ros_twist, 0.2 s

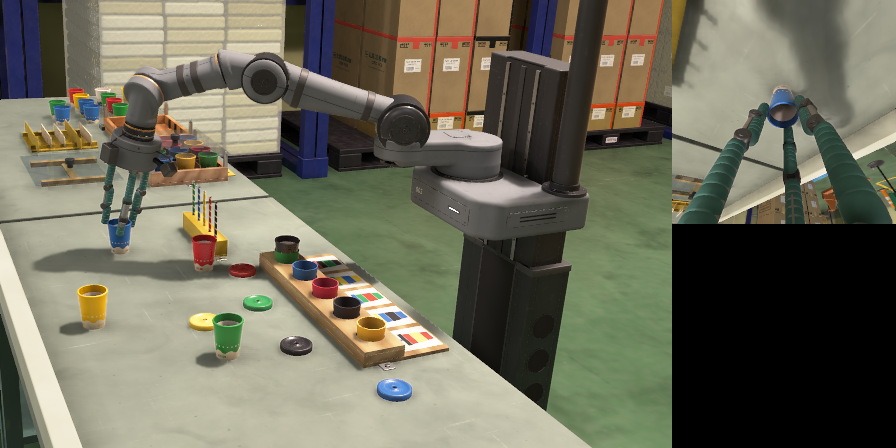R 729 -287 66, 18 -14 -97, 16 98 -11, 47. Base. Camera 1111 1427 706, -44 -83 -34, -89 44 6

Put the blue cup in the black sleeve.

twist: {linear: {x: 0.001, y: 0.004, z: 0.089}, angular: {x: 0.00, y: 0.00, z: 0.00}}
gripper: {position: 0.044}
cmd_vel: {linear: {x: 0.000, y: 0.000}, angular: {z: 0.00}}
